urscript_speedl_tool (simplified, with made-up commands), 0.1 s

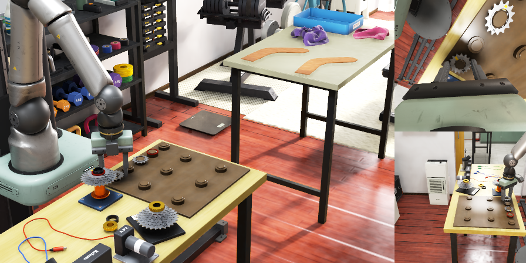R -243 879 1561, 0 100 0, 99 0 13, 52. Camera 900, -1 43 90, 100 1 0

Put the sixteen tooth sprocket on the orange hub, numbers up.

speedl(in_tool([0.000, 0.000, -0.035, 0.01, -0.02, -0.03]), a=5)
rq_move(158)
